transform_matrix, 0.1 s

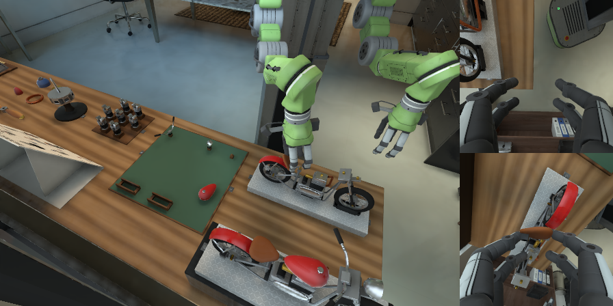R 562 -131 185, 7 20 -98, -100 -4 -8, 46, tips 18 -30 147, 18 32 147, -18 23 146, -18 -24 146. L 478 167 168, 0 0 -100, -91 42 0, 58, tips 18 37 147, 18 -37 147, -18 -37 146, -18 37 146. Base. Camera 989 -327 689, -66 1 -75, -1 100 2
right matrix: 0.054 -0.996 0.069 0.562 -0.980 -0.039 0.195 -0.131 -0.192 -0.078 -0.978 0.185; gripper: 0.046; thumb: 0.018 -0.030 0.147; index: 0.018 0.032 0.147; middle: -0.018 0.023 0.146; ring: -0.018 -0.024 0.146
left matrix: -0.422 -0.906 0.004 0.478 -0.906 0.423 0.002 0.167 -0.003 -0.003 -1.000 0.168; gripper: 0.058; thumb: 0.018 0.037 0.147; index: 0.018 -0.037 0.147; middle: -0.018 -0.037 0.146; ring: -0.018 0.037 0.146
base: 0.000 0.000 0.000

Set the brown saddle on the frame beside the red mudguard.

right matrix: 0.121 -0.965 0.231 0.589 -0.993 -0.120 0.019 -0.141 0.009 -0.231 -0.973 0.204; gripper: 0.030; thumb: 0.018 -0.018 0.144; index: 0.018 0.013 0.142; middle: -0.018 0.012 0.143; ring: -0.018 -0.013 0.143
left matrix: -0.423 -0.906 0.004 0.478 -0.906 0.423 0.002 0.168 -0.004 -0.003 -1.000 0.168; gripper: 0.046; thumb: 0.018 0.036 0.147; index: 0.018 -0.038 0.147; middle: -0.018 -0.037 0.147; ring: -0.018 0.037 0.147
